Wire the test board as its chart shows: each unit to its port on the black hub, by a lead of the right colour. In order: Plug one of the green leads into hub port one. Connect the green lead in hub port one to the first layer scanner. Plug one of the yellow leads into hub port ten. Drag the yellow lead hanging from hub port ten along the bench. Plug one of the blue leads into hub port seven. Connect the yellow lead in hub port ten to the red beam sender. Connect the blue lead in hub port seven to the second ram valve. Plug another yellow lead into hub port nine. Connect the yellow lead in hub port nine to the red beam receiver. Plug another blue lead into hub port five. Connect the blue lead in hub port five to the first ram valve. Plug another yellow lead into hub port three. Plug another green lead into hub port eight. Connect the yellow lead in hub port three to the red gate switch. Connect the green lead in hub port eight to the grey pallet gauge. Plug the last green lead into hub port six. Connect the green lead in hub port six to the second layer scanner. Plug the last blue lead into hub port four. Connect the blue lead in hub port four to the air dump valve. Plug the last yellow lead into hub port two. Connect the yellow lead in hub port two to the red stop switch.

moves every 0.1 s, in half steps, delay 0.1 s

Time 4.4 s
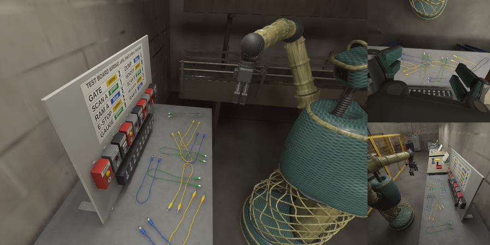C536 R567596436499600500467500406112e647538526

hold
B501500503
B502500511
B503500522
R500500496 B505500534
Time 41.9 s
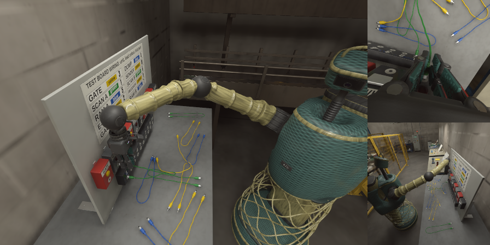C536 R444645376506600500489500401012e522599464

R480500502
hold
hold
R488502501
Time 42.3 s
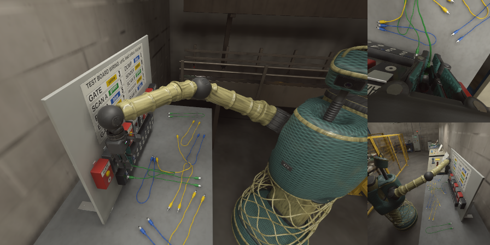C536 R443645377506600500489500401012e522599463

hold
hold
hold
R496500500
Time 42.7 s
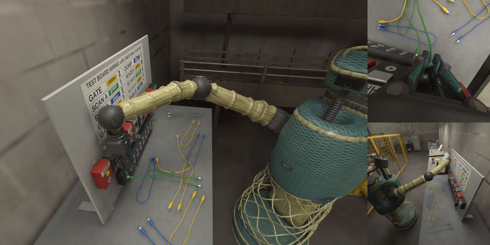C536 R443645377506600500489500401012e522599463

R502500502
R504500502
hold
hold
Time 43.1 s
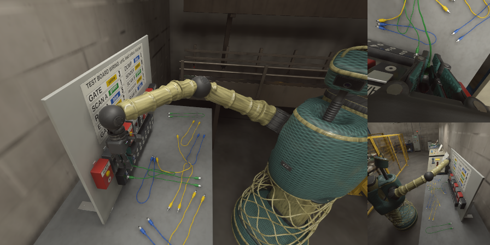C536 R443645377504600499490500401012e522598465

hold
hold
R502498500500500500500
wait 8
R502498500500500500521
hold
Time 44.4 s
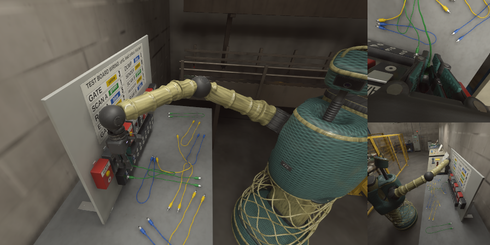C536 R443645377504600499490500400012e522598465

hold
hold
hold
hold
R506484503
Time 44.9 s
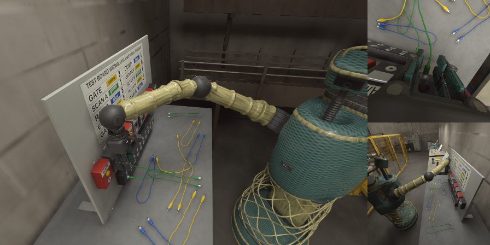C536 R443645377504600499490500400033e522598465

R516466512500502500500
R531448537
R542444565500502500500e516466583
R547460593500508500500e520472614
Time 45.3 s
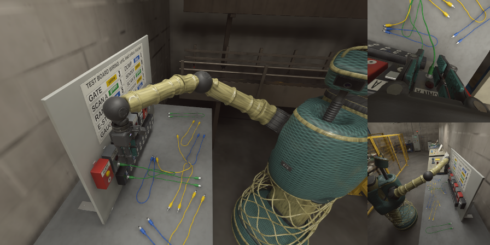C536 R449636385504600499489500401033e525592475

R551484609500516502500e524480632
R552504615500526502500e531490637
R552518615502534502500e534498631
R550530611502538502500e535508625
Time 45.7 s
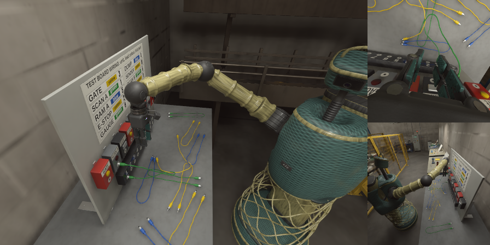C536 R460636409501600499471499404033e531589505

R549540609502540502500e537516620
R547544609502540502500e538524614
R547548609502540502500e541530610
R545552605504540502500e543538604
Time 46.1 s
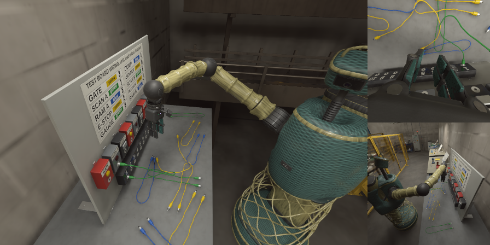C536 R470645433498600500443499418033e540594531

R545554605504540502500e542544598
R543556604504540502500e544550595
R543558604504540502500e545558591
R545560603504538500500e549566589
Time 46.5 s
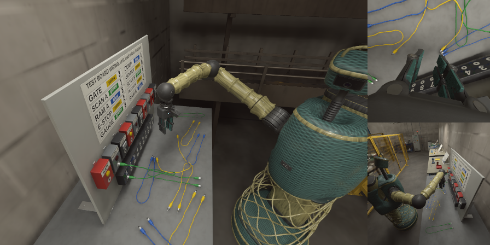C536 R479658456496600503421499438033e550605553

R545560603504534500534e550576585
R544560601504526500500e554588584
R544562601504518500500
R540560594
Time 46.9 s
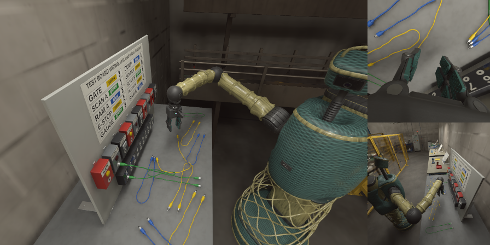C536 R489671479496600505410499456067e562625572

R536556582
R527548557
R514536531502502500500
R505518511
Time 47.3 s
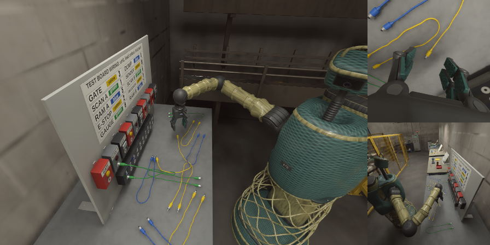C536 R494682492496600505410499457067e571642581

hold
hold
hold
R499506490500506500466
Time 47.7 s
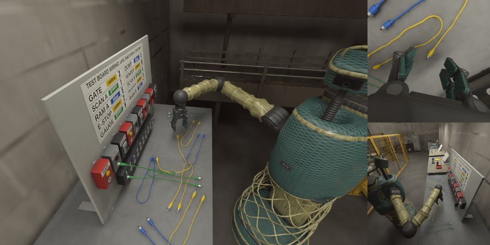C536 R495682492496600506410499457067e571642581

R494514487500514500460
R492522485500528500460
R494528485500542498473
R496530484500546500500
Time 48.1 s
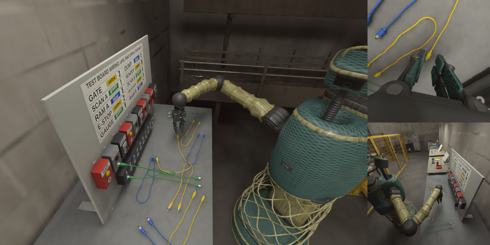C536 R493687489498600507403500477020e569638579

R498532486500544500500
R499542490500530500500
R497550494500514500500
R500546496
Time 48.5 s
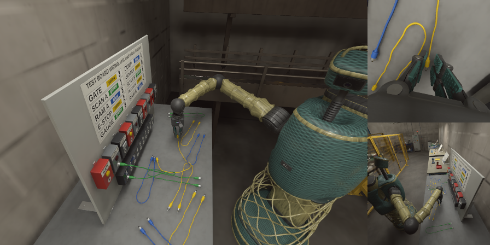C536 R492697487500600507400500500020e566637577

R502534498
R502524498
R502518498498500502480
hold
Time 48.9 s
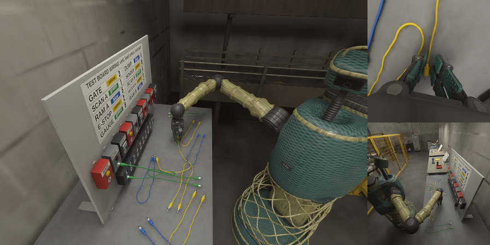C536 R492703487500600507400500500019e566638577

R502504500500500500500
hold
hold
hold
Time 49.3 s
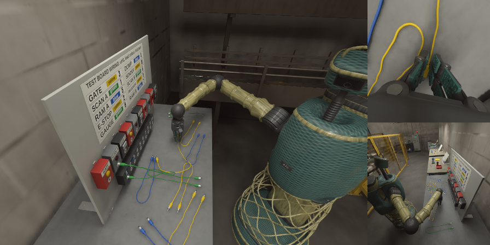C536 R492703487500600506400500500012e566638577

hold
hold
R500486498
R500464496
R500432486
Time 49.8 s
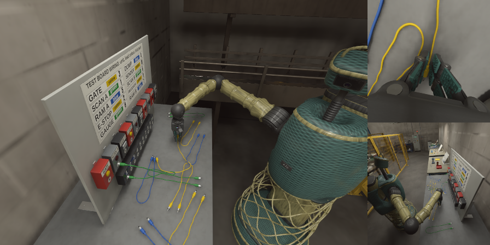C536 R492701487500600506400500500012e566637577

R499408474500496500500
R499392460502484500500e477450475
R502388451502470500500e476442471
R506390449500456500500
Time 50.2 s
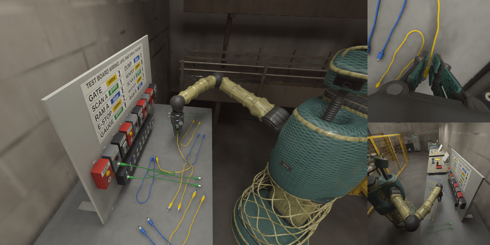C536 R492680480499600507400499491012e562627573

R508394451500444498500
R511398454500438498500
R509396459500438498500
R510394465498438498500e491456475
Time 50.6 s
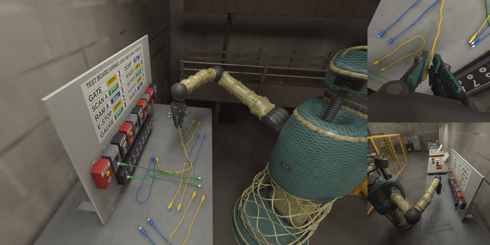C536 R494657470496600506413500450012e560613566

R509392471495438495500e493462479
R506394479493438491500e495460478
R502390484493438489500e493458475
R503388490492440485500e490458469
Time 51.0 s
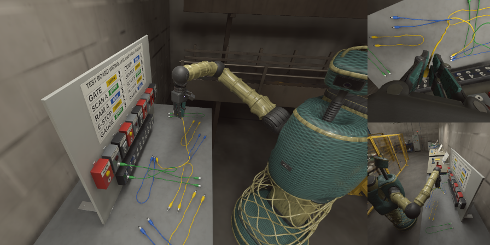C536 R495632464499600500446500416012e558604561

R501390492494444483500e489454463
R497392494496454482500e487450457
R498394496498466484500e486448453
R497402494498480486500e500434454
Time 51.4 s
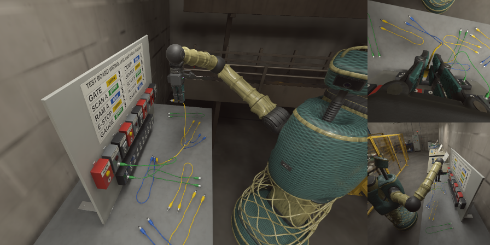C536 R495608463512599498483500401012e556593552

R497408492499490488500e524406451
R497410492501498490500e542390445
R497410492501500494500e549388440
R495412489e550394433
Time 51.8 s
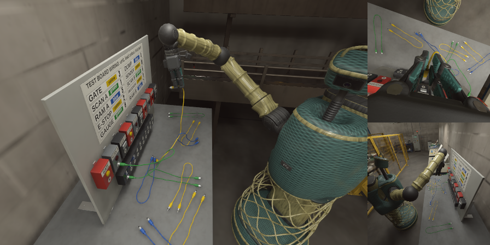C536 R495587462522598498490500401012e563571540

R492414487500502500500e551398423
R487418479e548404410
R484424470502500500500e538412397
R469448447e509440392
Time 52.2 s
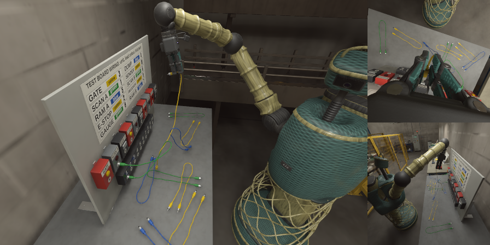C536 R492569458523597497489499401012e573550520

R455476429e480470398
R448502434e465494414
R454516449
R472540481
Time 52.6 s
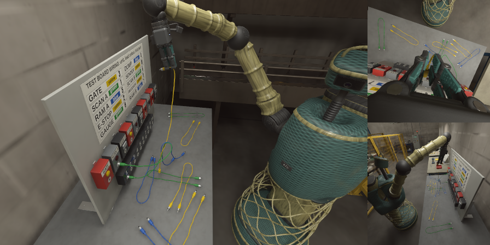C536 R483564445523597498490501401012e568547501

R487564512498500502500
R499590540
R507606556498500502500e511526589
R515610559501500506500e518530601
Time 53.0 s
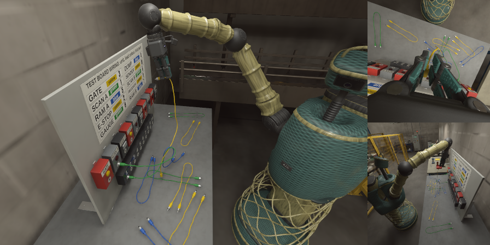C536 R480580449522597498490500401012e568551513

R520610564501500510500e526530602
R526606565502500514500e534532601
R528602563502500516500e536536596
R525586553502500514500e526540585
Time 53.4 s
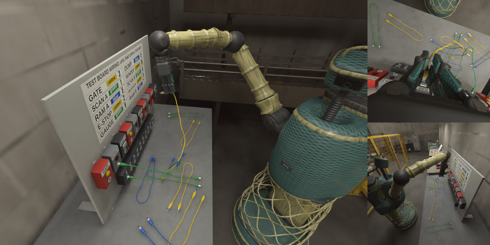C536 R485605463514599499490500401012e575558536

R521568540501500510500e505566588
R518558534501500510500e483598595
R519560538501500508500e479616595
R521564542501500508500e481626591
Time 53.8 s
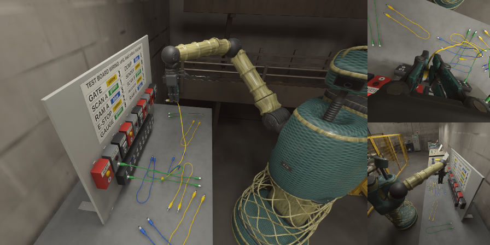C536 R489621472505600500490500401012e574578556

R525564541501500510500e486632582
R527566541501500510500e493634573
R530572545501500508500e498640567
R530578547503500506500e501644558
